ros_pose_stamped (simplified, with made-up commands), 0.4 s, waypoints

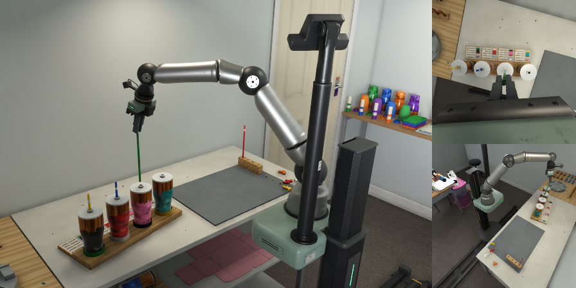R 546 402 436, 26 9 -96, 34 -94 0, 7. Base. Camera -760 1164 986, 69 -61 -38, -66 -76 2
pose: {position: {x: 0.5456, y: 0.4023, z: 0.4359}, orientation: {x: -0.975, y: -0.170, z: -0.138, w: 0.023}}
gripper: {position: 0.0072}
base: {forward: 0.0000, left: 0.0000, turn_left: 0.000}

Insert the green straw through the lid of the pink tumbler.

pose: {position: {x: 0.5422, y: 0.4012, z: 0.3105}, orientation: {x: -0.976, y: -0.170, z: -0.137, w: 0.023}}
gripper: {position: 0.0073}
